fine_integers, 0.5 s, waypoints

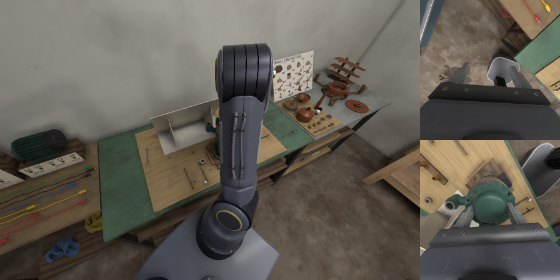R 321 -488 241, 0 0 -100, -58 81 0, 74. L 435 400 325, 0 -1 -100, 26 -96 1, 92. Base. Head -46 52. Camera 24 -55 792, 43 -45 -78, -72 -69 0
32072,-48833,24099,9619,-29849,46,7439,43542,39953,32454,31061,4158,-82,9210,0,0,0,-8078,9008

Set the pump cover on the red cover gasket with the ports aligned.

32090,-48943,23245,9657,-29837,15,6444,43595,39932,32438,31059,4158,-89,9210,12,13,-1,-8073,9008
